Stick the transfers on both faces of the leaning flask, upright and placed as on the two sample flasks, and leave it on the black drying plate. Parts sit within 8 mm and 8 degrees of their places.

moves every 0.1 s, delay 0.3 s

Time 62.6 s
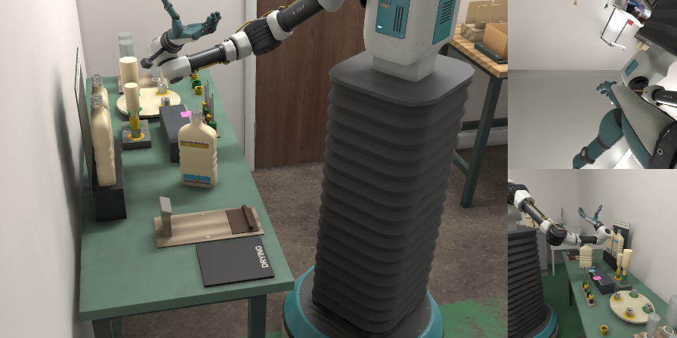C532 R458625641503408462587521456096t515472614i521622614m504622616r488623611l471619591e510659697

R505547491535496489500
R505551494535498488500
R506554497535499487500
R507556500535500487500
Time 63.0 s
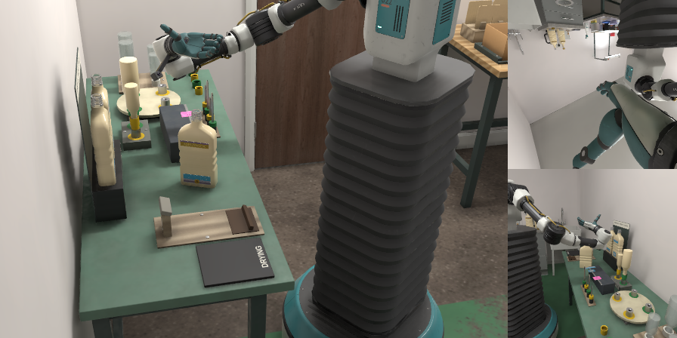C532 R459645635496439421593526475096t515472614i521622614m504622616r488623611l471619591e511655704

R508556503533501487500
R508556506532502487500
R509557509531504487500
R509556511530505488500
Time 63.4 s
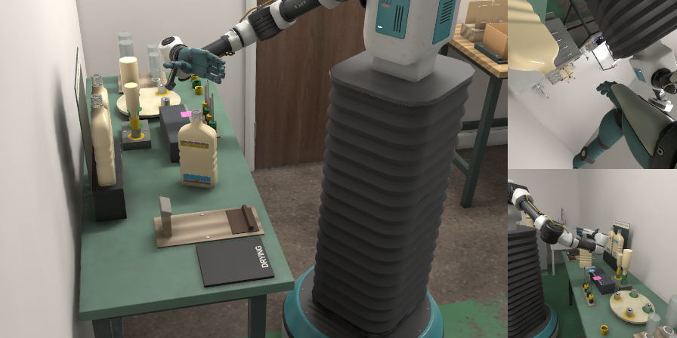C532 R461671634488486402598517486096t515472614i521622614m504622616r488623611l471619591e514653709

R510552511527505489500
R509546509523505490500
R507534504517504493500
R504521499511502496500
